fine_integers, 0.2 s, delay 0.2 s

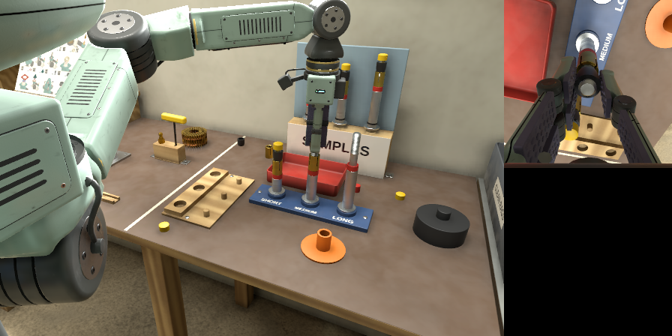R 754 -140 931, 0 0 -100, -96 -27 0, 22. Base. Camera 66 -329 1236, 79 39 -47, 44 -90 -1
75409,-14026,93056,-25011,18958,53,2151,0,0,0

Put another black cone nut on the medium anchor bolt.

75402,-14025,92857,-19514,24572,23,198,-3,2,0
